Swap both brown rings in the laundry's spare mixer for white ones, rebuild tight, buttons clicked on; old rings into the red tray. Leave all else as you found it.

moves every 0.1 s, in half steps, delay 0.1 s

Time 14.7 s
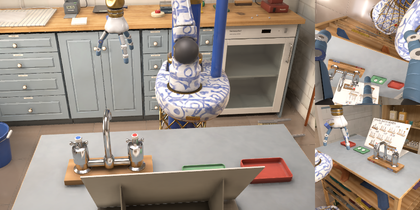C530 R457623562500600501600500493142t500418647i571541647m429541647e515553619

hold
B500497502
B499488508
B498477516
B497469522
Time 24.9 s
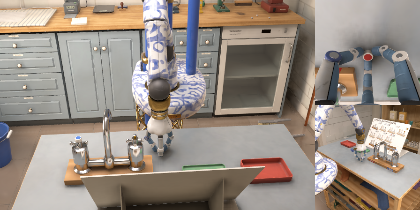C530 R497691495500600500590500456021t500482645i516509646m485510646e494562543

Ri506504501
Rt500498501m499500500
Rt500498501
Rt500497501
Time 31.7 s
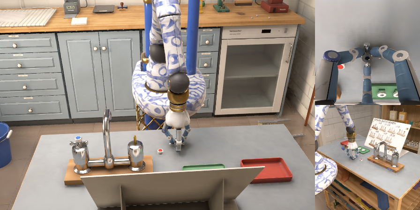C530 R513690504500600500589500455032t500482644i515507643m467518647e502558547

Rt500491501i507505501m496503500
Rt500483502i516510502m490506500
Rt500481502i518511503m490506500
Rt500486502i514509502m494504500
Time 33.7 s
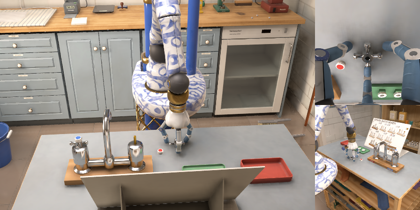C530 R513690504500600500589500455067t500459647i536521646m464521647e502558547

R500462500t500503500i498499500m503498500
R494438496t500504499i495498499m505497499
R485420487t500513497i484491496m516491495
R472414473t500502500i498499500m502499500
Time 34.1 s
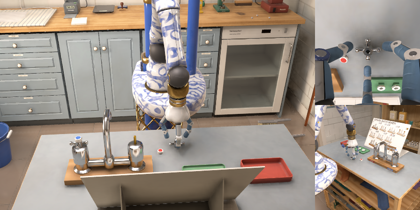C530 R513682504500600499589500455063t500461646i534520646m466520647e501555553

R459416460t500498501i503501501m497502501
R447424448
R439432440i504502501m496502501
R433442437
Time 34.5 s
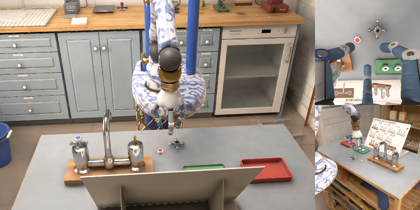C530 R504664496500600499589499455058t500463646i532518646m468519646e498552561

R432452435t500499500
R430458431500498500500
R427466430
R433480437
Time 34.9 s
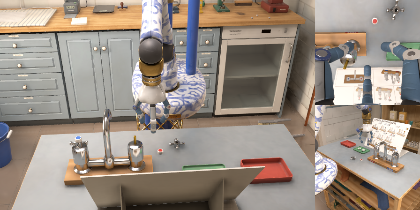C530 R490652481501600500590499455061t500462647i533519646m467519647e493555555

R444496447
R467514467
R484532485
R495554494
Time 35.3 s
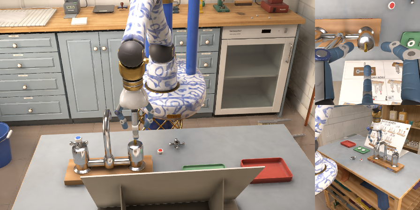C530 R478651470501600500590499456061t500461647i533519646m467519647e488560546

R498568496t500503500i498499500m503499500
R499558498t500505500i496498500m504497500
R499540503t500505500m504497500
R501520502t500505500i496498500m504497500
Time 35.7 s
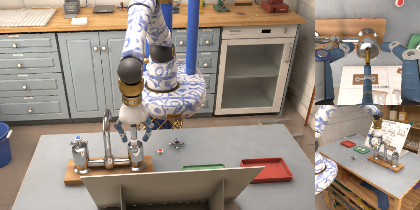C530 R477664469500600500590500456057t500464647i532518646m469518647e486564541

R500506500t500503499i497498499m504498499
Rt500512496i485491495m516491494
Rt500519493i476486490m524487489
Rm523487489
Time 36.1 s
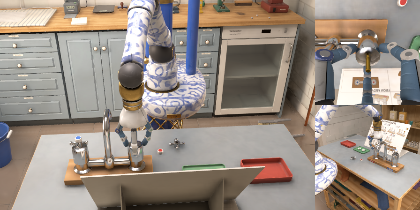C530 R477667469500600500590500456049t500468646i529517646m472516646e486564541

Ri478488491m521488491
R500496500t500514495i481490492m518490492
R500484500t500513496i483491494m517491494
R501468502t500512496i484492494m515492494
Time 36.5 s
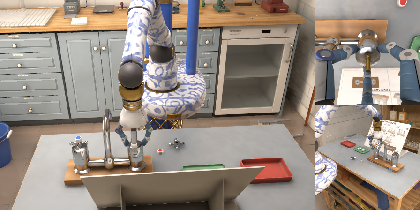C530 R477666469500600500590500456045t500470646i528515646m474515646e486564541

R501446502t500511497i485492495
R500430500t500510497m514492495
R500426500i486493495
R501436502t500510497m513493495
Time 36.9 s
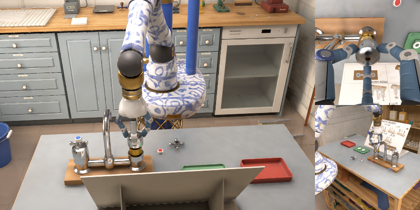C530 R477658469500600499590499456046t500469646i528516646m473515646e487561545

R510458507t500509497i487493496m512494496
R525480510i488494496
R545508521m511494496
R562530528t500508497
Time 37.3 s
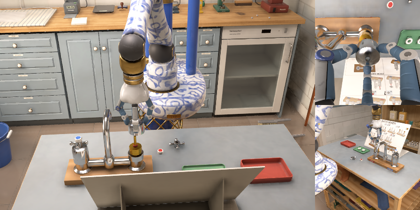C530 R479646470500600499590499456046t500469646i528516646m473515646e489559548

R573550532
R574562531
R569572529t500509497i487493495m513494495
R562578528t500511497i485492495m514493495
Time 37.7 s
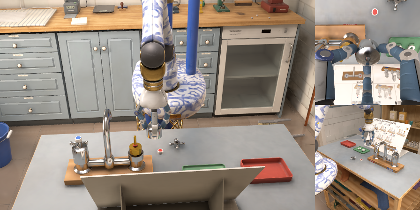C530 R495656477500600499590500456046t500469646i528516646m473515646e494557551

R554586525i485492494m515492494
R545590521
R531584514m514492495
R517572508t500509497i486493495m513493495
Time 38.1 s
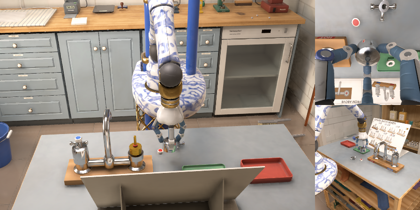C530 R507675483500600500590500456046t500469646i528516646m473515646e498560545

R506552504i487493496m512494496
R501532502t500507498i491495497m509495497
R500514500t500502499i497498499m503498499
R500502500500498500500t500499500i501500500m499500500
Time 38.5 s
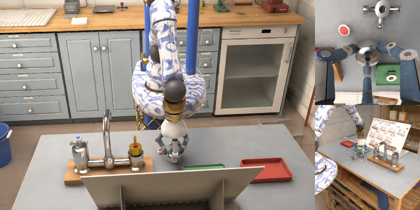C530 R509687484500600500590500456046t500469646i528516646m473515646e499564539

Rt500499500i501501500m499501500
Rt500498500i501501500m499501500
Rt500498500i502501500m499501500
Rt500498500i502501500m498501500
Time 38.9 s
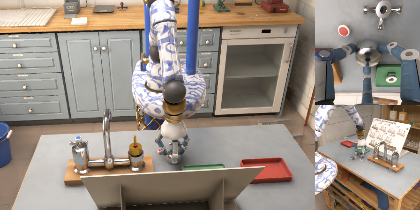C530 R509688484500600500590500456051t500467646i530517646m471516646e499565538

R499496498
R500484500t500498500m499501500
R500466500500502500500t500501500i498499500m501500500
R500442500500508500500t500504499i494497499m506497499
R497424499500518500500t500501500i499500500m501500500
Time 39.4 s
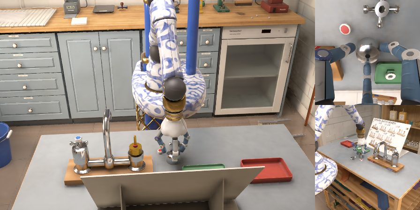C530 R509684484500600500590500456054t500465646i531518646m469517646e499563541

R493414499500526500500t500505499i494496498m507497498
R489412496502532499500t500499501i501501501m498501501
R483414492502534499500m498501501
R473414490502536499500
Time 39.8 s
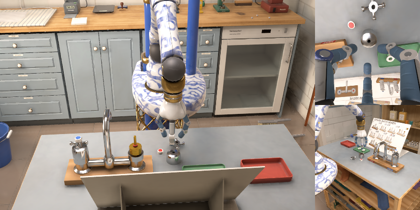C530 R508666483500600499580499440045t500469646i526515645m474515645e499557550

R462420485502536499500
R452430478500534500500i501500500
R438444472500534500500
R427460468502536499500
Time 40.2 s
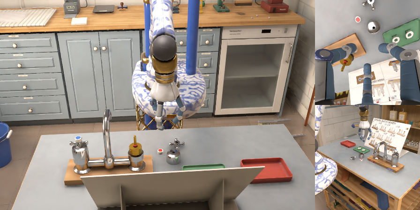C530 R500648480500600499561499421050t500467647i528517647m471516647e498554556

R422484466503536501500
R424506465501534502500
R437528470500530500500
R452546478498526501500
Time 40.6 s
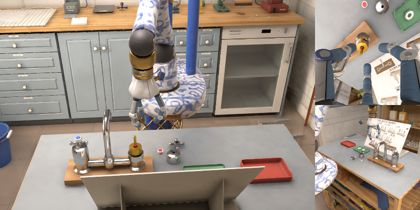C530 R484644473500600500538500408051t500467647i529517647m471516647e494557550

R474558488498518501500
R491562495498510501500
R497554499
R500538500498502501500
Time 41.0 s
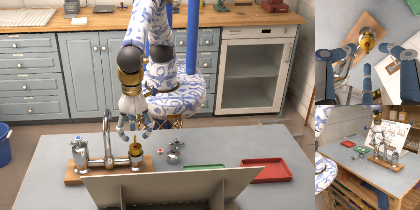C530 R477656470500600500524500403051t500467647i529517647m471516647e491562543

R501520502
R500506500500500500500
R500500500
hold
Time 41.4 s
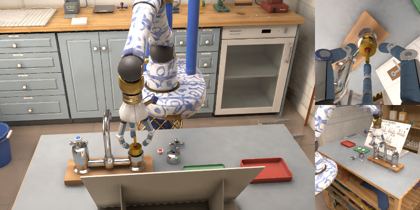C530 R477661470500600500524500403051t500467647i529517647m471516647e491563542

R500500500
R500514500500494500500
R500528500500488500500t500503500i498499500m503499500
R500532500500488500500t500508500i493496500m508496500
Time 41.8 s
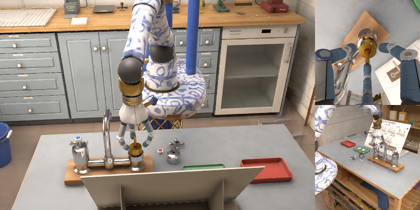C530 R477664470500600500527500404051t500467647i529517647m471516647e491563541

R501530502500490500500t500503499i496498499m505498499
R501520502t500514495i482490493m517490493
Rt500503500i497499500m503498500
Rt500498501i500500501m500500501
